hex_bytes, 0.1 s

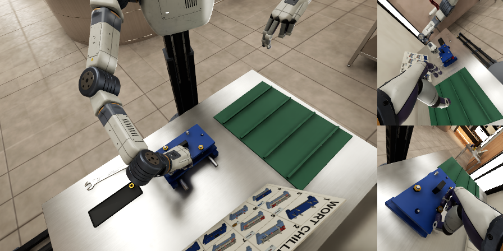R -103 660 290, 1 100 -1, 67 0 75, 13, tips 17 28 106, 18 67 108, 6 44 74, -10 40 66, -22 39 59. L 246 398 609, 0 100 0, 78 0 63, 70, tips 15 -5 125, 24 -89 125, 6 -89 125, -10 -40 66, -22 -40 59. Base. Camera 745, -9 82 57, 99 10 0

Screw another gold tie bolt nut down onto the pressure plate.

8008008008018017F8DDD80080080080080080080080080080080080080080080080080080080080080044A800800800800800800800800800800800800800800800800800800
